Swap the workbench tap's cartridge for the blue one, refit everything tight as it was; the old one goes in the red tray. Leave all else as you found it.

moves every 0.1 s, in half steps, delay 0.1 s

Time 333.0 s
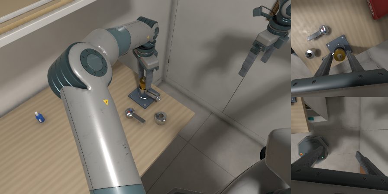C554 R613646392500600500582500557128e690584356 L505670391500600500470500595054e470578317

L500502497500636500500
L500500497500636500500
L500500497502638501500
L500500497501638498500
L500498497501638498500
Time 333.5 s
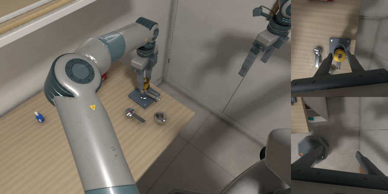C554 R613646392500600500582500557128e690584356 L505671391500600500567500574054e464586318

L500498497500636500500
L500498497500636500500e493528505
L500498497500638500500
L500498497500638500500
L500498497500638500500
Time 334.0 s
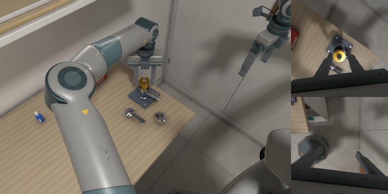C554 R613646392500600500582500557128e690584356 L505671391500600500598500479054e461593318

L498498496500636500500
L500498497500636500500
L500498497500636500500
L500498497500638500500e496520502
L500498497500638500500
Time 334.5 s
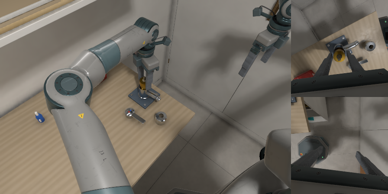C554 R613646392500600500582500557128e690584356 L505671391500600500531500405054e459598319

L500498497500638500500
L500498497500638500500
L498498496500630500500
L500498497500590500500
L500498497500546500500
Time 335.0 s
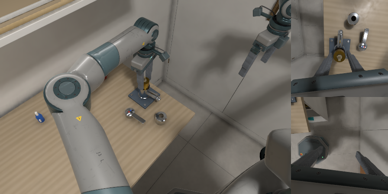C554 R613646392500600500582500557128e690584356 L505671391500600500436500424054e458602319

hold
L500498497500502500460
L500498497500500500460
L500498497500500500460
hold
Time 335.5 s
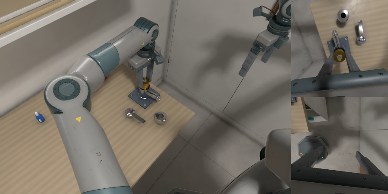C554 R613646392500600500582500557128e690584356 L505671391500600500427500432041e458602319

L500498497500492500500
L500498497500454500500
L500498497500408500500
L500498497500378500500e508480499
L498498496500366500500
L498498496500364500500
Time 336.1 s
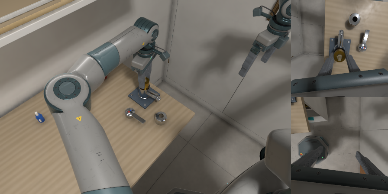C554 R613646392500600500582500557128e690584356 L505671391500600500472500404041e459599319

L498498496500362500500
L498498496500362500500
L498498496500362500500
L498498496500362500500
L499498494500362500500e513476500
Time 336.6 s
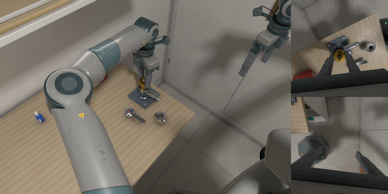C554 R613646392500600500582500557128e690584356 L505670391500600500569500428041e460595319

L499498494500362500500
L499498494500362500500
L499498494500364500500
L499498494500364500500
L499498494500362500500e521470499
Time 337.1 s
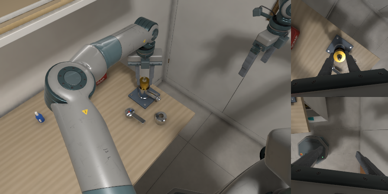C554 R613646392500600500582500557128e690584356 L504670391500600500597500524041e462589318

L501496496500362500500
L501496496500362500500
L501494496500362500500
L501492496500362500500
L501492496500364500500
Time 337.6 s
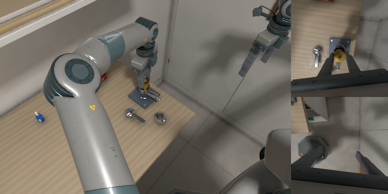C554 R613646392500600500582500557128e690584356 L504670391500600500528500596041e467582317

L501492496500364500500
L501492496500370500500
L501492496500408500500
hold
hold
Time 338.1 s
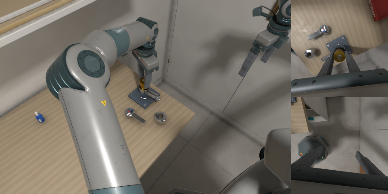C554 R613646392500600500582500557128e690584356 L504670391500600500443500582041e471576316

hold
L501492496500500500500
hold
L501492496500500500513
hold
hold
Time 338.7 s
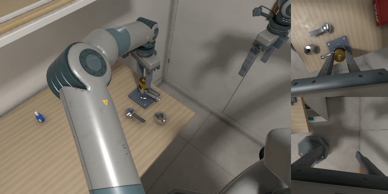C554 R613646393500600500582500557128e690584356 L505670391500600500440500580054e472576316

hold
L498500499500508500500
L498502499500546500500
L500500497500590500500
L500502497500622500500
